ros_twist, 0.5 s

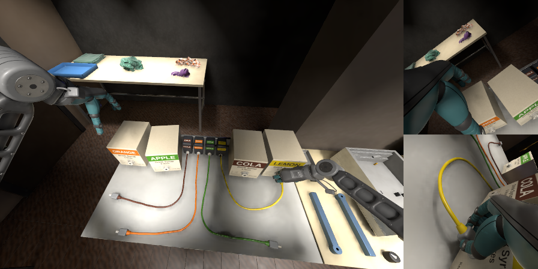R 545 -415 58, 36 -7 -93, -6 99 -10, 19, tips 20 34 123, 24 69 126, 6 67 125, -10 44 56. L 572 319 452, 0 0 -100, -100 0 0, 96, tips 15 12 123, 23 -106 124, 6 -106 125, -10 -40 66. Base. Camera 236 2 763, 65 1 -76, 2 -100 0

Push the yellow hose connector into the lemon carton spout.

right_twist: {linear: {x: -0.029, y: 0.010, z: -0.005}, angular: {x: 0.00, y: 0.00, z: 0.00}}
right_gripper: {position: 0.005}
right_thumb: {thumb_x: 0.000, thumb_y: 0.000, thumb_z: 0.000}
right_index: {index_x: 0.000, index_y: 0.000, index_z: 0.000}
right_middle: {middle_x: 0.000, middle_y: 0.000, middle_z: 0.000}
right_ring: {ring_x: 0.000, ring_y: 0.000, ring_z: 0.000}
left_twist: {linear: {x: 0.000, y: 0.000, z: 0.000}, angular: {x: 0.00, y: 0.00, z: 0.00}}
left_gripper: {position: 0.096}
left_thumb: {thumb_x: 0.000, thumb_y: 0.000, thumb_z: 0.000}
left_index: {index_x: 0.000, index_y: 0.000, index_z: 0.000}
left_middle: {middle_x: 0.000, middle_y: 0.000, middle_z: 0.000}
left_ring: {ring_x: 0.000, ring_y: 0.000, ring_z: 0.000}
cmd_vel: {linear: {x: 0.001, y: 0.000}, angular: {z: 0.001}}
